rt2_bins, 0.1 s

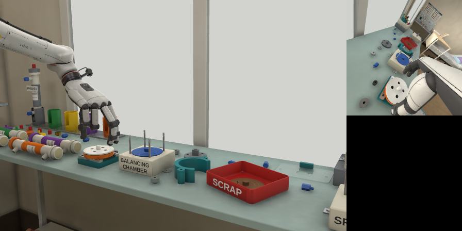R 527 -177 89, 1 -1 -100, -16 -99 0, 114, tips 21 -1 177, 34 134 178, 9 134 178, -14 57 94, -30 56 85. Camera -392 -882 375, 89 41 -19, 42 -91 -1

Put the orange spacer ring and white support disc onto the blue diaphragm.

0 128 128 128 128 128 128 42 128 128 128 128 128 128 128 128 128 128 128 128 128 128 128
